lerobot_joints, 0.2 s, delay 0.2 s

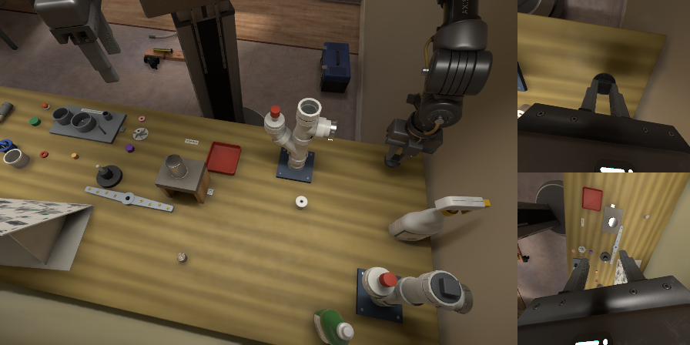R joints 143 33 -118 122 -70 38 95, 420 -239 423, 0 0 -100, 99 -17 0, 55. L joints 92 27 -122 66 -62 13 94, 623 331 90, 1 0 -100, 61 79 1, 21. Torso joints 753. Base. Camera 835 -141 723, -42 15 -89, 36 93 -1
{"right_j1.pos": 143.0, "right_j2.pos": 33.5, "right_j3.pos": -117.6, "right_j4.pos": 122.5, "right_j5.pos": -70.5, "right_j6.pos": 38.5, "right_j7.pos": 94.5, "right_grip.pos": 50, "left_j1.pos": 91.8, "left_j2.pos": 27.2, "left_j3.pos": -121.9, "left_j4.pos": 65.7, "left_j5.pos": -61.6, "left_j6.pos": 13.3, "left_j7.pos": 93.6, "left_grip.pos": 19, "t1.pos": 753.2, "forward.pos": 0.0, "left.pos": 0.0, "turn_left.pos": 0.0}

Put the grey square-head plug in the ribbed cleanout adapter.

{"right_j1.pos": 143.3, "right_j2.pos": 33.5, "right_j3.pos": -117.5, "right_j4.pos": 122.4, "right_j5.pos": -70.6, "right_j6.pos": 38.8, "right_j7.pos": 94.3, "right_grip.pos": 50, "left_j1.pos": 101.4, "left_j2.pos": 28.0, "left_j3.pos": -117.4, "left_j4.pos": 80.1, "left_j5.pos": -69.9, "left_j6.pos": 13.8, "left_j7.pos": 107.5, "left_grip.pos": 8, "t1.pos": 751.2, "forward.pos": 0.1, "left.pos": 0.0, "turn_left.pos": 0.0}
